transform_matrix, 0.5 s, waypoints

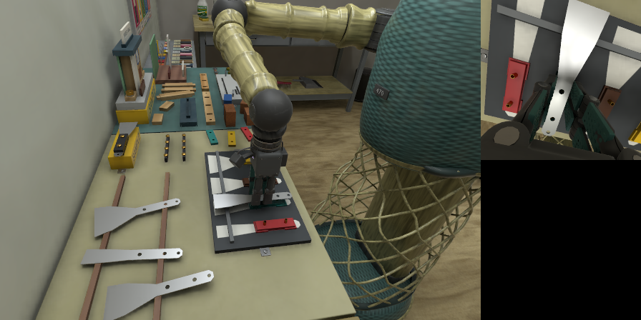R 592 154 49, 1 0 -100, -7 -100 0, 24. Base. Camera 778 635 523, -21 -78 -59, -97 23 4
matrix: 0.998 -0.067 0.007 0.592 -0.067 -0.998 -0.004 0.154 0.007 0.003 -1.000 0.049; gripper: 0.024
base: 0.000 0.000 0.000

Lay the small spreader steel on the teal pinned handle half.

matrix: 0.998 -0.066 0.002 0.592 -0.066 -0.998 -0.004 0.155 0.003 0.004 -1.000 0.046; gripper: 0.015
